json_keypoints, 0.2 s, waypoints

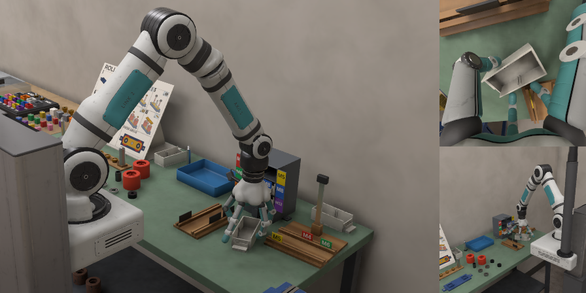R 524 -128 41, -2 0 -100, 42 -91 -1, 74, tips 0 -45 147, 112 -37 130, 27 36 147, -27 36 146, -109 -35 133. Base. Camera -561 -976 852, 69 62 -38, 68 -73 4
{"arm": {"points": [526.6, -128.1, 160.5, 504.8, -85.3, 40.9, 543.9, -170.7, 40.2], "thumb": [0.0, -45.1, 146.5], "index": [111.9, -36.6, 129.8], "middle": [26.5, 36.5, 146.7], "ring": [-26.7, 36.0, 146.4], "little": [-109.3, -35.5, 132.6]}, "base": [0.0, 0.0, 0.000]}

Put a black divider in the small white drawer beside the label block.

{"arm": {"points": [526.8, -128.5, 173.8, 505.0, -85.8, 54.2, 544.0, -171.1, 53.4], "thumb": [0.0, -44.9, 146.5], "index": [112.4, -36.9, 129.3], "middle": [25.9, 35.9, 146.9], "ring": [-26.6, 36.2, 146.3], "little": [-113.0, -36.4, 128.8]}, "base": [0.5, 0.3, 0.000]}
